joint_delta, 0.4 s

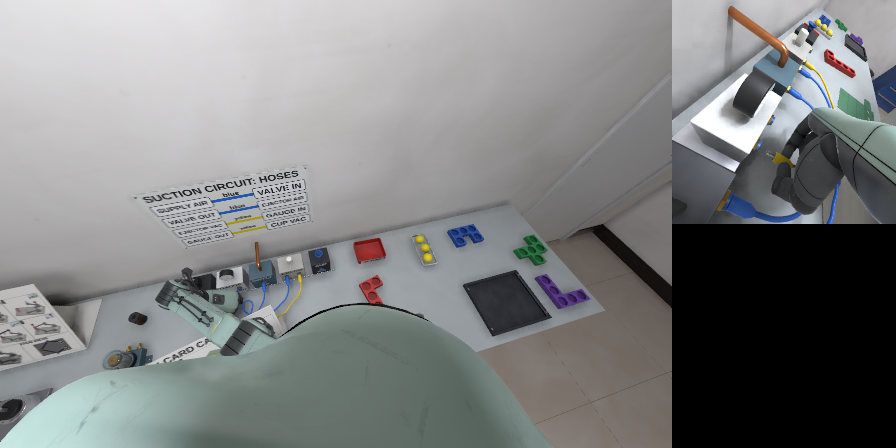R joints -82 29 49 -16 -95 142, 217 517 46, -9 24 -97, 51 -82 -25, 0, tips 22 41 127, 25 67 130, 8 54 76, -14 52 67. Torso joints 843. Base. Head 20 55. Camera 98 26 993, 54 20 -82, 35 -94 0

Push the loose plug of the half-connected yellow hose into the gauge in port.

R500500500500500501499t504520490i505479485m500499501r500500500 B500500500
